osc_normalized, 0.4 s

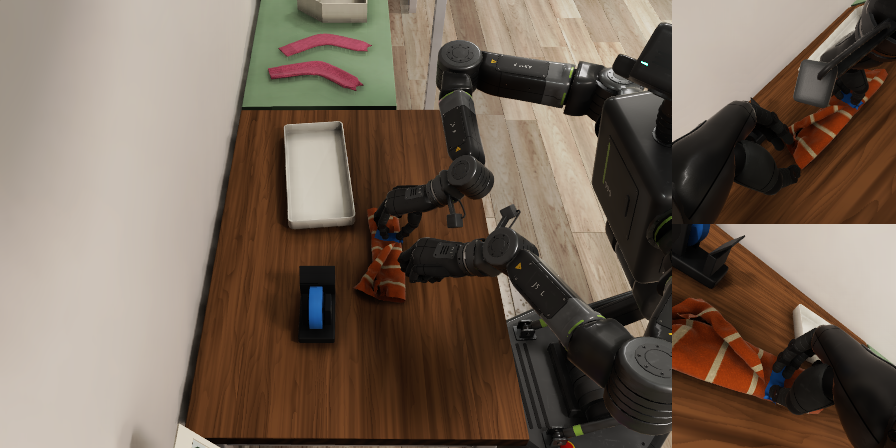R 529 -61 33, 20 -4 -98, 96 -20 20, 14, tips 15 32 125, 24 61 125, 6 61 125, -10 40 66, -22 39 60. L 492 96 93, 17 -20 -97, -88 41 -24, 26, tips 15 -26 125, 24 -68 125, 6 -67 125, -10 -41 66, -21 -39 59. Base. Camera 683 863 1078, -2 -68 -74, -100 5 -1

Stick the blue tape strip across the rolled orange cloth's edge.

[0.000, 0.002, 0.087, 0.029, 0.140, -0.006, 0.72, -0.001, 0.008, -0.001, 0.000, 0.000, 0.000, 0.000, 0.000, 0.000, 0.000, 0.000, 0.000, 0.000, 0.000, 0.000, -0.002, 0.000, 0.001, 0.000, 0.000, 0.000, 0.45, 0.000, 0.000, 0.000, 0.000, 0.000, 0.000, 0.000, 0.000, 0.000, 0.000, 0.000, 0.000, 0.000, 0.000, 0.000, 0.000, 0.000, 0.000]
